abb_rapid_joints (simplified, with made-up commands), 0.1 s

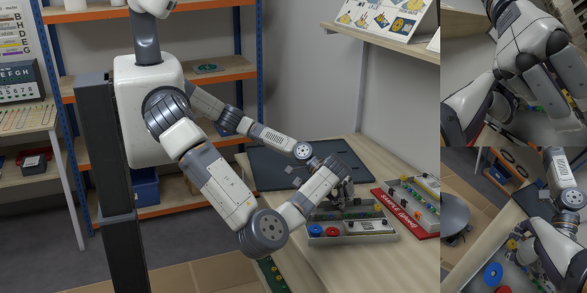R joints 32 39 -42 96 81 -78 -62, 466 -150 49, 0 0 -100, -10 99 0, 33, tips 15 23 124, 24 71 125, 6 71 126, -10 40 66, -21 39 59. L joints 49 8 -74 63 100 -19 -54, 579 -175 47, 18 -49 -86, -31 80 -52, 0, tips 21 -44 81, 18 -41 122, 6 -43 75, -10 -40 66, -22 -38 60. Torso joints 765. Base. Camera -8 -1138 814, 19 88 -44, 97 -23 -6
T_ROB_R: MoveAbsJ [31.9,38.8,-41.8,96.1,81.1,-77.9,-61.5], v10, fine, tool0;
T_ROB_R: g_MoveTo 32.6;
T_ROB_R: Set_thumb [14.8,23.1,124.2];
T_ROB_R: Set_index [23.5,70.5,125.3];
T_ROB_R: Set_middle [6.5,70.8,125.8];
T_ROB_R: Set_ring [-9.9,40.2,66.3];
T_ROB_R: Set_little [-20.9,39.0,59.4];
T_ROB_L: MoveAbsJ [49.0,7.6,-73.7,63.5,99.6,-19.0,-54.0], v10, fine, tool0;
T_ROB_L: g_MoveTo 0.0;
T_ROB_L: Set_thumb [21.2,-43.6,80.9];
T_ROB_L: Set_index [18.4,-41.3,121.6];
T_ROB_L: Set_middle [5.8,-43.2,74.8];
T_ROB_L: Set_ring [-10.2,-40.3,66.1];
T_ROB_L: Set_little [-22.4,-38.3,59.8];
Set_torso [765.1];
Set_base [0.0,0.0,0.0];

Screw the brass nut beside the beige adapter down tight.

T_ROB_R: MoveAbsJ [32.1,38.6,-41.8,95.5,81.2,-78.1,-61.8], v30, fine, tool0;
T_ROB_R: g_MoveTo 13.8;
T_ROB_R: Set_thumb [14.8,35.1,124.2];
T_ROB_R: Set_index [23.5,58.5,125.3];
T_ROB_R: Set_middle [6.5,57.8,124.8];
T_ROB_R: Set_ring [-9.8,40.5,65.9];
T_ROB_R: Set_little [-21.1,39.4,59.1];
T_ROB_L: MoveAbsJ [48.1,6.9,-73.0,61.4,100.3,-19.8,-56.5], v100, fine, tool0;
T_ROB_L: Set_thumb [21.7,-42.8,81.4];
T_ROB_L: Set_index [20.4,-34.3,117.8];
T_ROB_L: Set_middle [5.7,-43.2,74.8];
T_ROB_L: Set_ring [-9.9,-40.4,66.4];
T_ROB_L: Set_little [-22.1,-38.4,60.4];
